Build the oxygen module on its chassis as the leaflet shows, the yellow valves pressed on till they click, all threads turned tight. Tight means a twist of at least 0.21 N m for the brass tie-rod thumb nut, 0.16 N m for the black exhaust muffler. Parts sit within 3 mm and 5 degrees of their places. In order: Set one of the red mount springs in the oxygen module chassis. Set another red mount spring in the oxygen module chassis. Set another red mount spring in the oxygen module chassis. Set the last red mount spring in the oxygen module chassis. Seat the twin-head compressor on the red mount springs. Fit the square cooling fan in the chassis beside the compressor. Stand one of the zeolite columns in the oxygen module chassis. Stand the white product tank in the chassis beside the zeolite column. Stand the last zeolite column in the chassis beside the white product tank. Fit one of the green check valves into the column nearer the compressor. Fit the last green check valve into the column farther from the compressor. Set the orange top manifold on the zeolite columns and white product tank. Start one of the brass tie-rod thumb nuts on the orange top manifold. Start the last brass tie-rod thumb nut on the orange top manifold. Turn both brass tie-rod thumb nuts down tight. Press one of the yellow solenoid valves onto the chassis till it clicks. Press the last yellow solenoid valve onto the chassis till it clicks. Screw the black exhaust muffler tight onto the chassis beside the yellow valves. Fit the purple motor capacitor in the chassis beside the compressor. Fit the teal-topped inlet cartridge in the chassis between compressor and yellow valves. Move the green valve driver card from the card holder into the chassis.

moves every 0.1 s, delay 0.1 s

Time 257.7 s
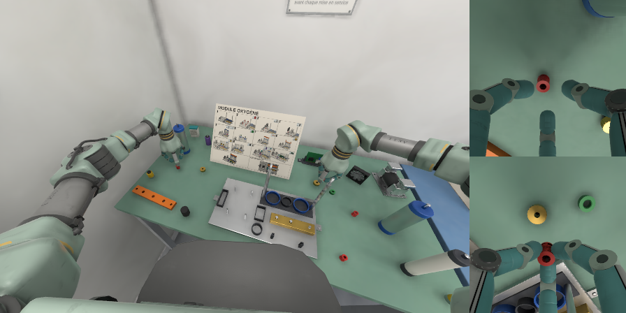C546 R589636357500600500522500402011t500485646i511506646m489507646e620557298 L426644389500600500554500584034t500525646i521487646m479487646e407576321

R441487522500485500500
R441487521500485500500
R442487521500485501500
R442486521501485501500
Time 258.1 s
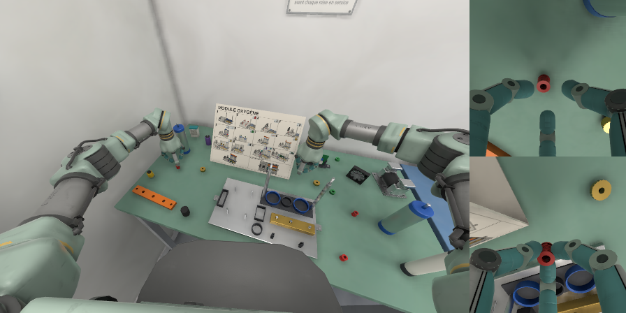C546 R567631366500600500540500408011t500485646i511506646m489506646e605555311 L426644389500600500554500584034t500525646i521487646m479487646e407576321

R442486521501486500500
R442487520501486500500
R441487518500485500500
R441487514500485500500
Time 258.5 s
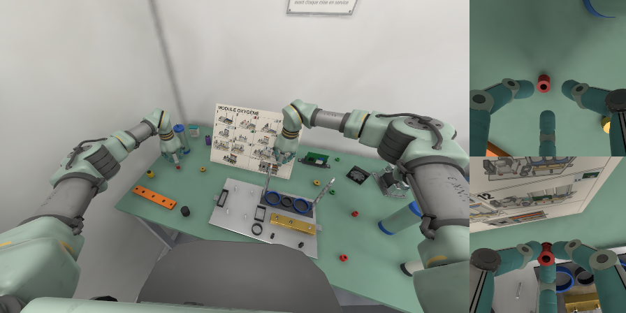C546 R545627374500600500557500418011t500485646i511506646m489506646e587553321 L427644389500600500554500584034t500525646i521487646m479487646e407576321

R441486504501485500500
R442486492501485500500
R447486476501485500500
R453488463500485500500
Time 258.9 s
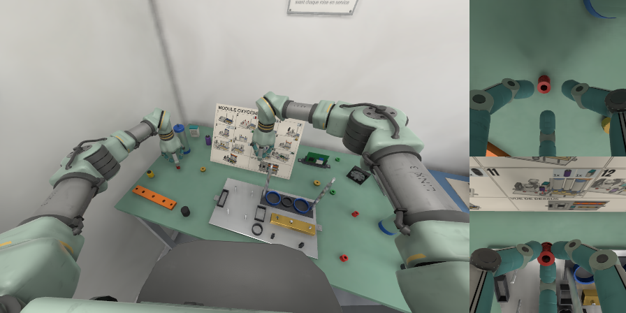C546 R523622375500600500572500431011t500485646i511506646m489506646e571550325 L427644389500600500554500584034t500525646i521487646m479487646e408576321

R461489453500485501500
R468490447500485501500
R472491444500485501500t500513494i487490492m512490492
R474493442500486500500
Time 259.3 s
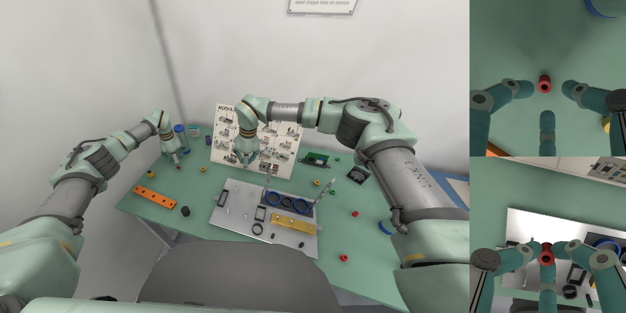C546 R508619358500600501584501446011t500485646i511506646m489506646e570546325 L427644389500600500554500584034t500525646i521487646m479487646e408576321

R474497442500486500500
R474503443499485500500
R476516447499485500500
R480529454499485500500
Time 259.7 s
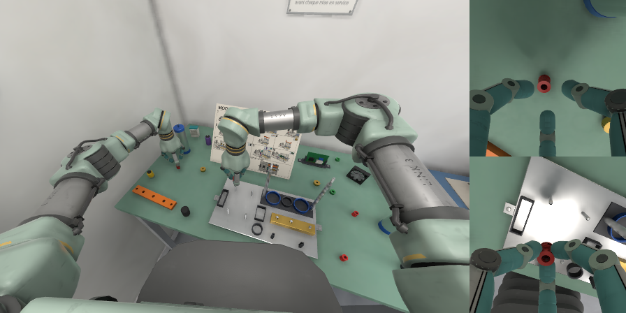C546 R498618337500600501593500463011t500484646i512506646m489506646e565546326 L427644389500600500554500584034t500525646i521487646m479487646e408576321

R486538467499487500500
R492539480500489500500
R498535491500492500500
R500527495500494500500e497524499
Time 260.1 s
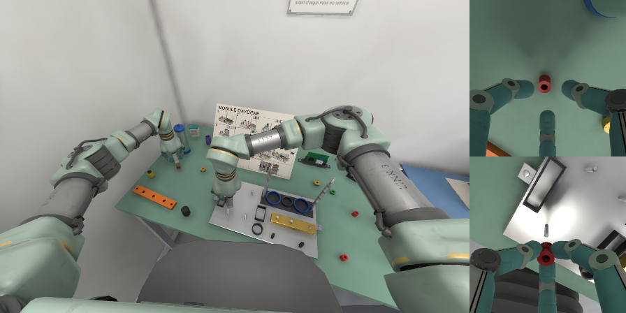C546 R493632326500600501598500479011t500484646i512506646m489506646e560556327 L427644389500600500554500584034t500525646i521487646m479487646e408576321

R501515498e500517499
R501506498e500509499
R501500499e501502500
Re501501500
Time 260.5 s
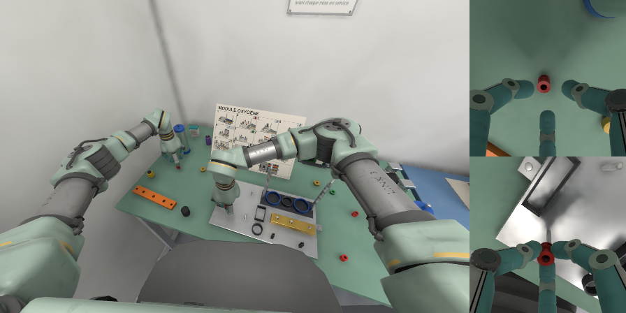C546 R492639325500600500598500483011t500484646i512506646m489506646e560560326 L427645389500600500554500584034t500525646i521487646m479487646e408576321

hold
R501498499 L501498498
R503502499 L499504496
R504506499 L498512493
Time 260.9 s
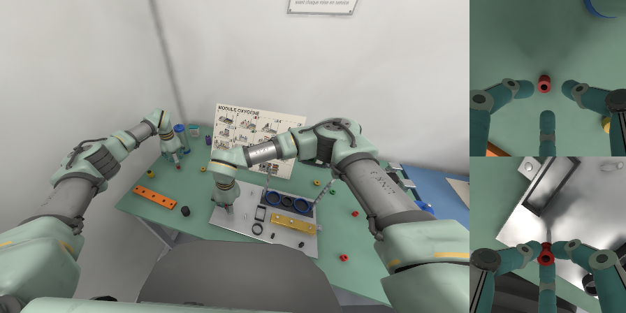C546 R493638326500600500598500482011t500484646i512506646m489506646e560560327 L427644389500600500554500584034t500525646i521487646m479487646e408576321

R504506499 L498518494
R502503499 L500519496t500496500i497502500m503502500
R501503499 L501516498t500495500i496502500m504502500
R501506499 L501511498t500495500i496502500m504502500
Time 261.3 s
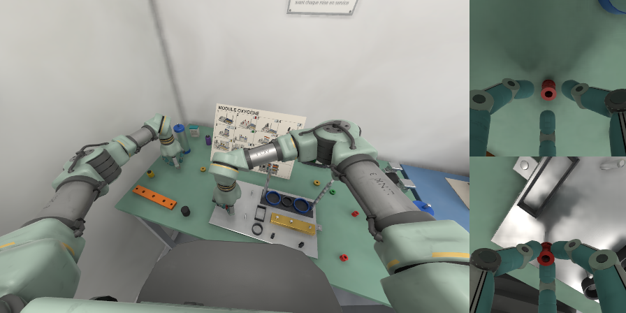C546 R493641326500600500598500482011t500484646i512506646m489506646e561561326 L426651388500600500554500584031t500523646i520488646m480488646e409580320

R501510498 L501505498t500495500i496502500m504503500
R501513498 Lt500495500i496503500m504503500
R501515498 Lt500495500i496503500m504503500
R501516499 Lt500495500i496503500m504502500
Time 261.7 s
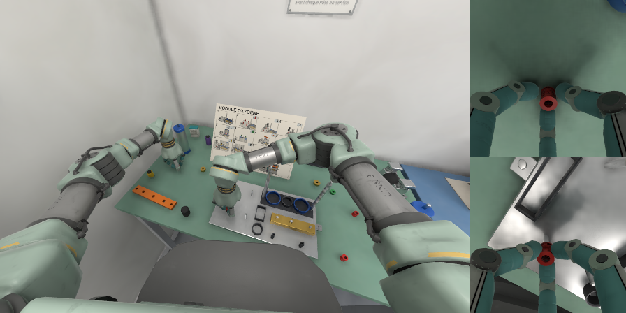C546 R493645325500600500598500482011t500484646i512506646m489506646e560565326 L426654388500600500554500584019t500517647i515491647m485491647e409581320

R501515499 Lt500495500i496502500m504502500
R501512498 Lt500499499i499501499m501501499
R501507499t500514493i488490492m511490493 Lt500495497i493504496m507505496
R501502499 Lt500490495i487508492m513508492
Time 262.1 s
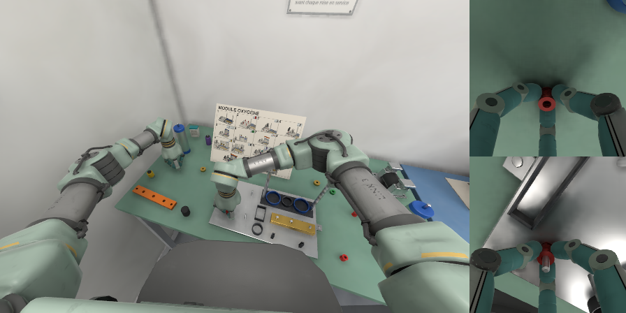C546 R493650325500600500598500482011t500485646i512506646m489506646e560568326 L426653388500600500554500584015t500514647i514492647m486492647e409581320

Lt500487493i484509490m516509490
Li485509491
Lm514509492
Rt500510495i491492494m509492495 L501497498
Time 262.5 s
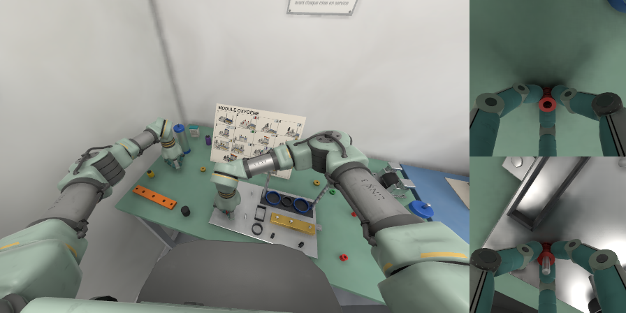C546 R493650326500600500598500482011t500485646i512506646m489506646e560568326 L426654388500600500554500584012t500513646i512492646m488493646e409581320

Rt500503498i497497498m503497498 L502488498501501501500
Rt500499500i501500500m499500500 L504477497501503501500
Rt500498500i502501500m498501500 L512466493500508500500
R501498499t500497500i503501500m497501500 L523462487499512500500
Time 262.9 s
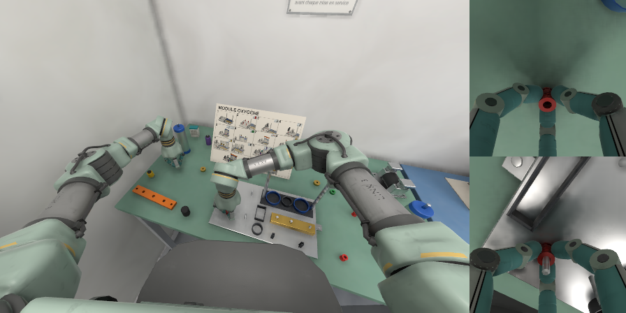C546 R493651326500600500598500482014t500483646i513507646m487507646e560568326 L427649388500600501556500583012t500513646i512492646m488493646e406578320

R501486499t500496500i503502500m497502500 L537466481500515500500
R502472499t500496500i505503500m495503500 L547474476500517500500
R506457498500504501500t500495500i507504500m493504500 L554483473500517500500e508498505
R512448497500507501500i505504500m494504500 L556488472499517500500e514503506
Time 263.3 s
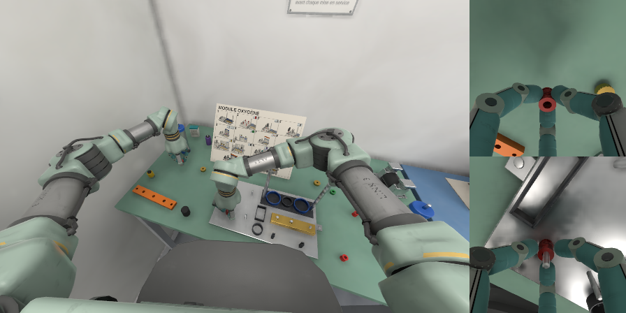C546 R494645325500600500598500482024t500479646i517509646m483509646e561563326 L441638381500600501571500570012t500513646i512492646m488493646e404573320

R525448495500511500500t500497501i503503501 L557493472499517500500
R538455492500513500500 L557494472499517500500
R550465490499515500500 L556495472500517500500
R555472489499515500500 L557495472500517500500
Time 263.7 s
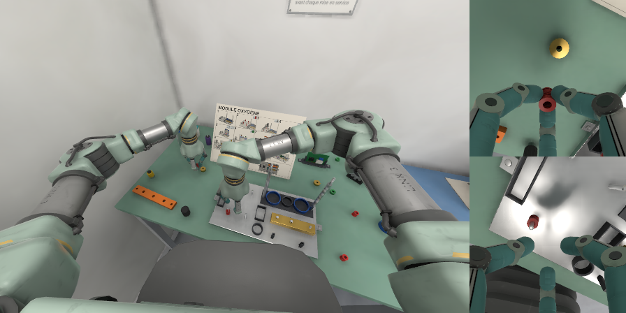C546 R504627324499600501595501468034t500475647i521512647m478512646e575551325 L461635371499600500585500553012t500513646i512492646m488493646e411574323

R559477488499515499500 L557495472500518500500
R559481488500515499500 L556495472500518500500
R559482488500515499500 L555496472500517500500
R559483488500515500500 L554498473500516500500e539504509
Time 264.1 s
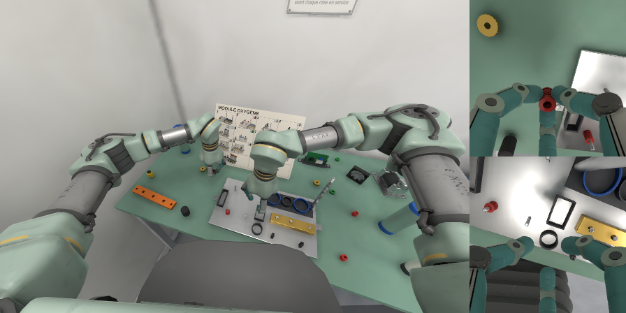C546 R525619320500600500587500450034t500475647i521513647m478512646e597546316 L482634361499600501595501532012t500513646i512492646m488493646e422574327

R559483489499515500500 L548503476499515500500e537507506
R559484488499515500500 L539508480499513499500
R558483488500514499500 L525514487500509499500i486510491m514509491
R558483488500514499500 L513517493500506499500
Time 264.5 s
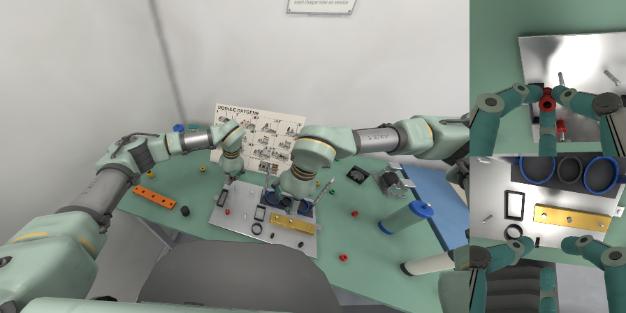C546 R547613316499600500575501434034t500475647i521513647m478512646e618543300 L499636353499600500599501513012t500513646i512492646m488493646e433576329

R558482489500514499500 L503513496500503500500
R557482489499515500500
R558483491499515499500
R558483494500515499500
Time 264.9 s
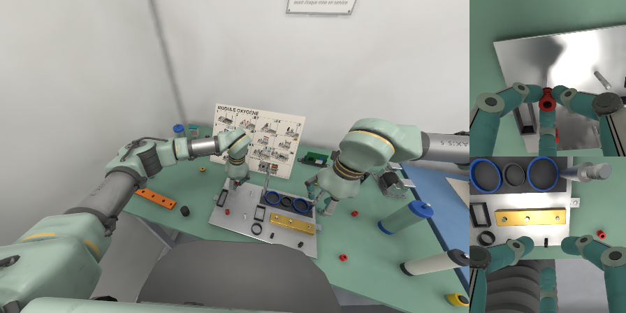C546 R569607312499600500561500421034t500475647i521513647m478512646e634542278 L501640352499600500600501509012t500513646i513493646m488493646e435578329

R559483498500515499500
R558482503500515499500
R557483509500514499500
R556483515500514499500
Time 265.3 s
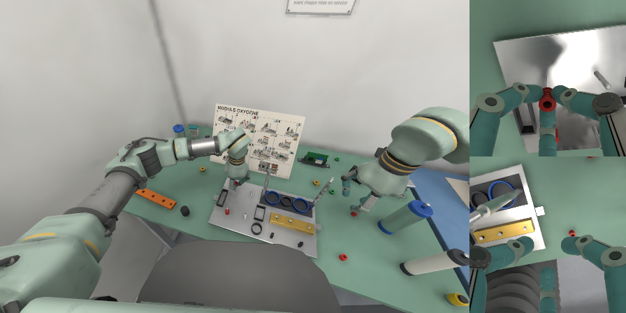C546 R592601312499600500545500411034t500475647i521513647m478513646e641543260 L501640352499600500600501510012t500513646i513493646m488493645e434579329

R555487521500515499500
R553493524500515499500
R547510524500515499500
R539527521500515499500e499505506
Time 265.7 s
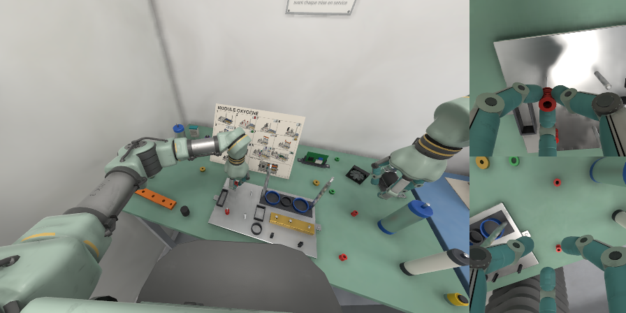C546 R613597321499600500527500404034t500475647i521513647m478513646e642544257 L501640352500600500600500510012t500513646i513493646m488493645e434579329

R527544514500515499500e499509507
R515554508501514499500e499511507
R505559502501514499500e499515508
R501560500501515500500
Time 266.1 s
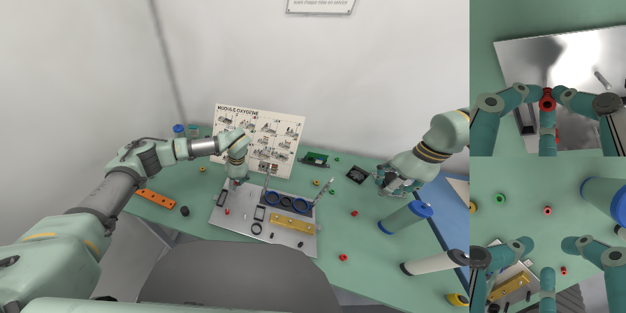C546 R623614326500600499508499400034t500475647i521513647m478513646e642548259 L501640352499600500600501510012t500513646i513493646m488493645e434578329

R499559499500515500500 Li486510492m513510492
R499556499500514500500
R498547499501511500500
R498537498501509500500
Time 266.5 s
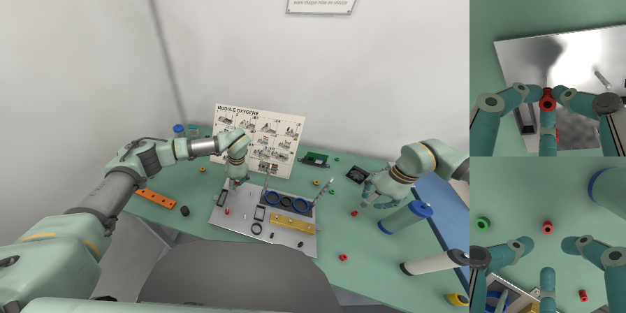C546 R623637326499600499489499401034t500475647i521513647m478513646e641555262 L501640352499600500600500510012t500513646i513493646m488493646e434578329

R498521498
hold
hold
hold
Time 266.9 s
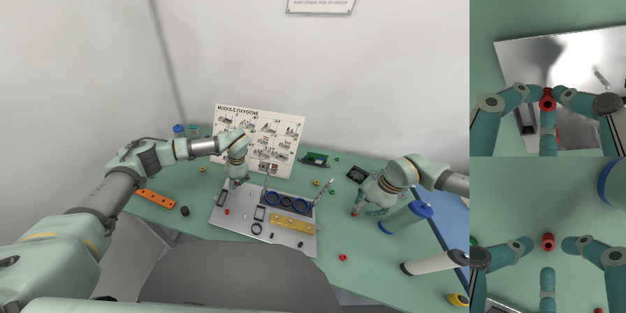C546 R623645326499600500483499401034t500475647i521513647m478513646e640557263 L501640352499600500600501510012t500513646i512493646m488493646e434578329

hold
hold
L498499500
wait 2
L498499499
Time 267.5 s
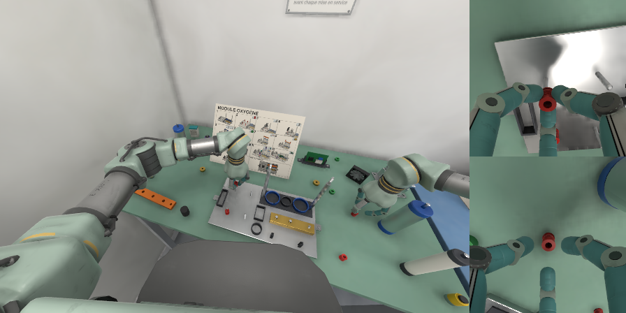C546 R623645326499600500484499401034t500475647i521513647m478513646e640557263 L500640352499600500600500510012t500513646i512493646m488493646e434578329

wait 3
R498504498500501499500 L498498498
R497510497
R496515497501501499500 L498499498
R498516498t500505500i496497500m503498501 L498500499
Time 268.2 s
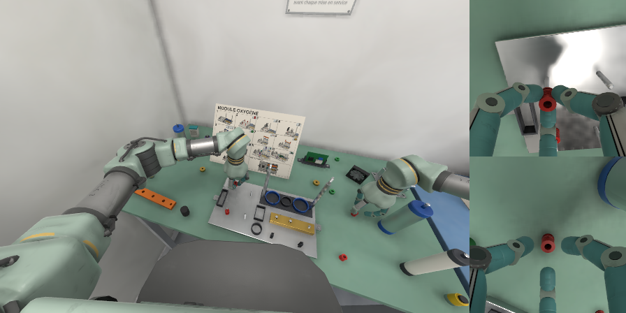C546 R622647325500600499483499402034t500475647i521513647m478513646e640558264 L500640352499600500600501510012t500513646i512493646m488493646e433578329

R499514498t500506500i495497500 L498503499
R499510499500500500500t500506500i495497500m504498500 L499506499
R499505499t500506500i495497500m506497500 L499510498
Rt500506500i495497500 L499513499
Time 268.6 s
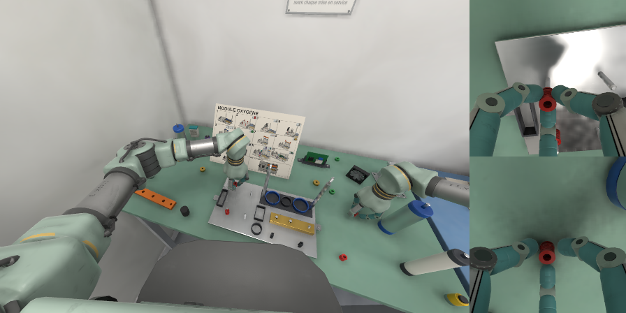C546 R622653325500600500482500402023t500481647i517510647m482511647e639560265 L500642352499600500600501510012t500513646i512493646m488493646e434580328

Rt500506500i495497500m505497500 L499515499
Rt500506500i495497500m505497500 L499515499
Rt500502499i497499499m503498499 L499515499
Rt500506496i491495495m509495495 L499513499
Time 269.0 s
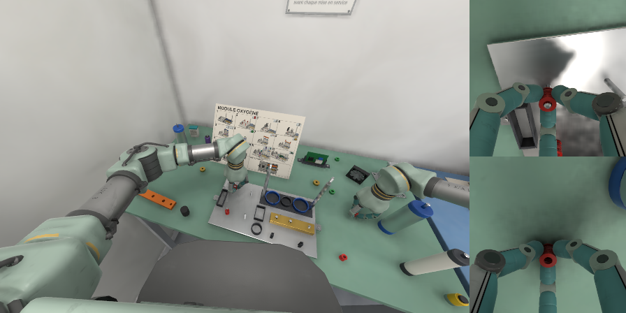C546 R622653325500600500482500402014t500486648i513508648m486509648e640560265 L500648352499600500600501510012t500513646i512493646m488493646e434584327

Rt500511494i486491491m515491491
Rt500514493i483490489m517490489
L499499499
hold
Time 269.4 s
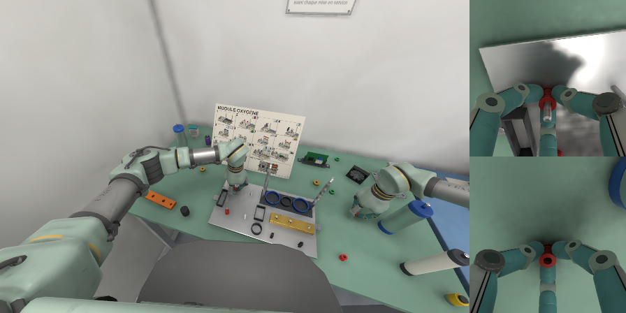C546 R622653325500600500482500402012t500487647i511507647m487508647e639560265 L500651352499600500600501510012t500513646i512493646m488493646e434585327

Ri485490490
Rm515491491 Li487511491m513509492
hold
R498498500
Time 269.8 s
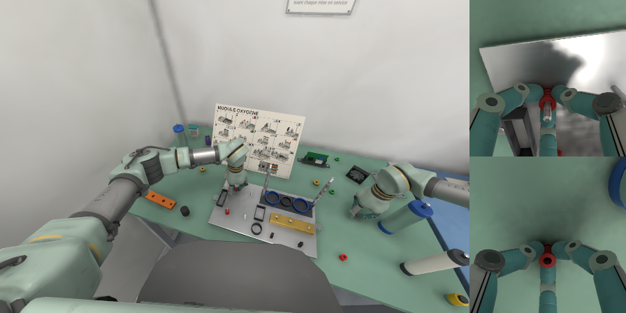C546 R622653325500600500482500402011t500487647i511507646m487508646e639560265 L500651352499600500600500510012t500513646i513493646m488493646e434585327

hold
hold
hold
R499488499500499500500 Lt500490495i490508494m510507495
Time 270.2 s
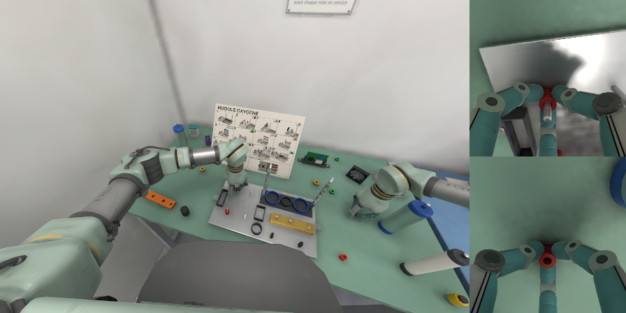C546 R622653325500600500482500402011t500487647i511507646m487508646e639560265 L500651352499600500600500510012t500514646i513494646m488493646e434585327

R499476499500497500500 Lt500497498i496503498m503502498
R499461499500494500500 Lt500501500i501500500m499500500
R499452499500491500500 L499497499t500502500i502499500m498499500
R499444499500488500500i486489490m515490491 L499489499t500503500i503499500m497499500
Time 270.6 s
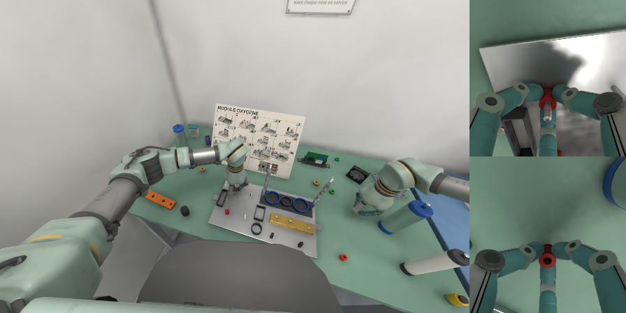C546 R622644325500600500487500401011t500487647i511507646m487508646e641556262 L500651352499600500600500510015t500515646i514493646m486493646e434585327

R499440499500487500500 L499478499t500504500i503498500m497498500
R497437498500487500500 L498464499e498482506
R494437497500487500500e500481496 L493456499t500503500i502498500m498498500
R485440494499487500500e499482501 L481456499
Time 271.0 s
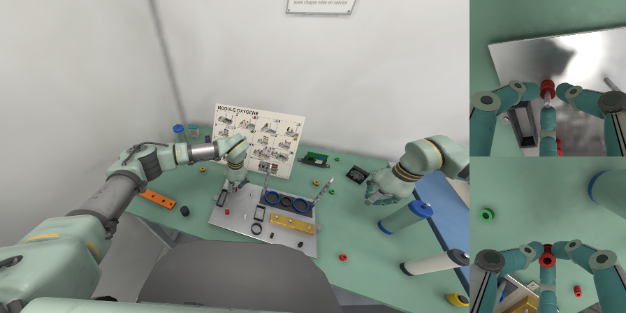C546 R622622325500600501504501400012t500487647i512507646m487508646e642550258 L500642352500600500600500510022t500519646i517491646m483491646e433579329

R475446491499486500500e498484504 L467461500m499499500
R462459486499486500500e498487505 L454472500
R451472482500487500500e497489508 L447482501
R445486480500487500500 L444491501
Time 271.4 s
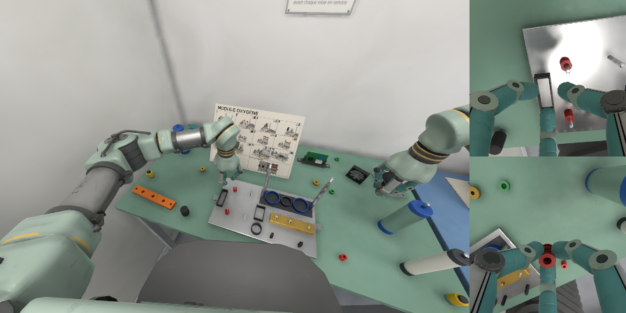C546 R612604322500600500522500402012t500487647i512506646m487508646e641545258 L487629352500600501600500510025t500521646i518490646m482490646e418571327

R443497479500487500500 L444496501
R442504479500487500500 L448499501i501499500
R442507480499487500500 L454500500
R441508482499487501500 L471499500
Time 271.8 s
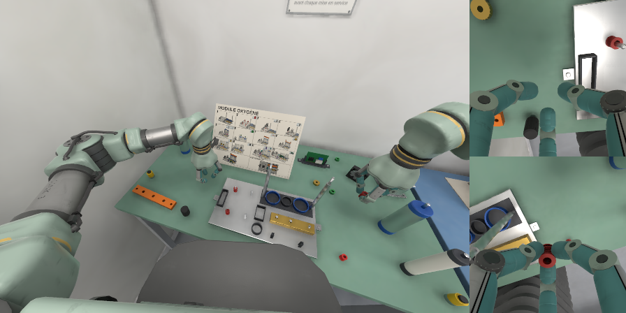C546 R591603314501600501538500407012t500487647i512506646m487508646e640543266 L468628353500600500600500510025t500521646i518490646m482490646e403569321

R440508485499487501500 L486499499
R439508490500486501500e474495552
R440509494500486500500
R439509499500487500500
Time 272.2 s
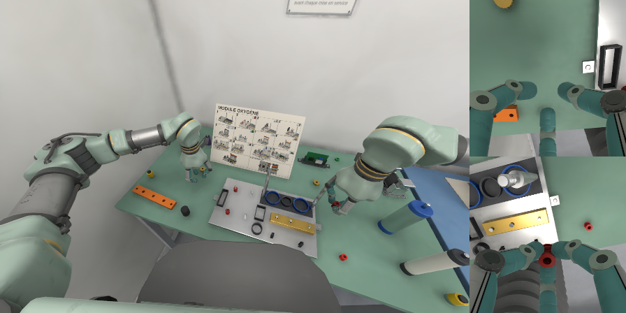C546 R568606310501600500554500416012t500487647i512506646m487508646e630541285 L462628353500600500600500510026t500521646i519489646m482490646e400568320

R439508503500487501500
R439507507500487501500
R440507510500487501500
R441508512500487501500
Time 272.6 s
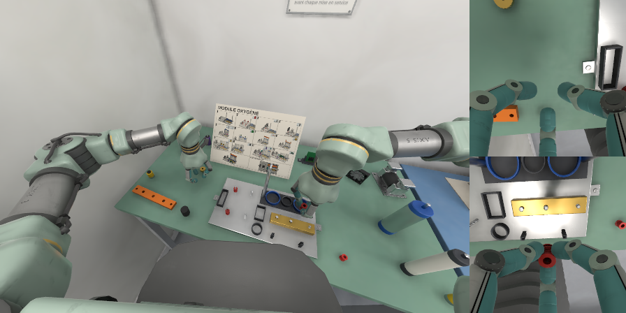C546 R546610311501600500567499426012t500487647i512506646m487508646e612542306 L462628353500600500600500510026t500521646i519489646m482490646e400568320

R442511513500487501500t500514492i486489491m514489491
R443516514501486501500
R446522513501486500500
R454532511500487500500
